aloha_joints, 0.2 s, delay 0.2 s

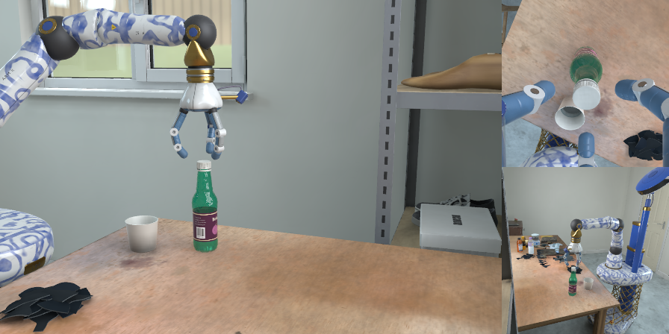R joints -58 40 -56 70 33 85 92, 531 239 978, 1 0 -100, 8 -100 0, 66, tips 0 -41 147, 36 20 146, -35 21 146. Torso joints 418. Camera 1057 -810 1174, -36 91 -20, 93 37 0
[-1.016, 0.701, -0.986, 1.220, 0.573, 1.489, 1.606, 0.46, 0.000, -0.041, 0.147, 0.036, 0.020, 0.146, -0.035, 0.021, 0.146, 0.418]

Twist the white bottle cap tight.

[-0.972, 0.690, -0.980, 1.093, 0.561, 1.604, 1.635, 0.48, 0.000, -0.041, 0.147, 0.037, 0.020, 0.147, -0.037, 0.021, 0.146, 0.418]
